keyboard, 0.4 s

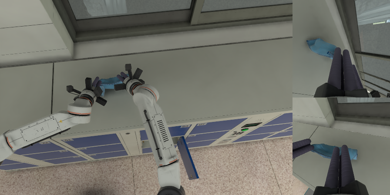R -123 955 495, -49 56 67, 48 -47 74, 9. L -234 952 468, 11 55 83, 7 -84 55, 9. Camera 2153, 0 93 37, 100 0 0

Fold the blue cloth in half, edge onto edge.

R> d4 f36 s42 i3 l7 x5 L> d6 f37 s41 k2 x9
